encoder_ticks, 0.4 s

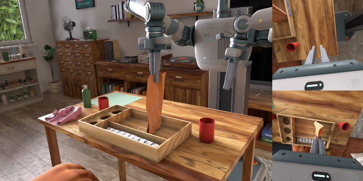R joints 118 12 -117 78 -61 75 -123, 685 -33 242, 7 1 -100, 0 100 1, 2. L joints 115 50 -108 131 105 -70 -13, 452 181 182, 0 -18 -98, -100 0 0, 20. Torso joints 603. Base. Camera 1415 495 460, -73 -63 -28, -64 77 -6
3393,2181,717,2934,1350,2897,646,2,3360,2612,815,3542,3246,1247,1905,20,603,0,0,2048

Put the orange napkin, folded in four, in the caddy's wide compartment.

3356,2108,706,2889,1347,2879,672,0,3359,2612,814,3543,3245,1247,1906,20,603,0,0,2048
